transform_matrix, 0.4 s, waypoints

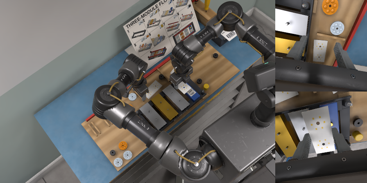R 465 -15 114, 0 0 -100, 9 -100 0, 49. L 545 183 113, 0 -1 -100, 100 6 0, 63. Base. Camera -57 468 1499, 40 -18 -90, -57 -82 -9
right matrix: 0.995 0.095 0.002 0.465 0.095 -0.995 -0.004 -0.015 0.002 0.005 -1.000 0.114; gripper: 0.049
left matrix: -0.060 0.998 0.000 0.545 0.998 0.060 -0.007 0.183 -0.007 0.000 -1.000 0.113; gripper: 0.063
base: 0.000 0.000 0.000

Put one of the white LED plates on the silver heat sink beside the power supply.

right matrix: 0.997 0.079 0.002 0.439 0.079 -0.997 -0.002 0.032 0.002 0.002 -1.000 0.084; gripper: 0.039
left matrix: -0.184 0.983 0.003 0.556 0.983 0.184 0.000 0.208 0.000 0.003 -1.000 0.113
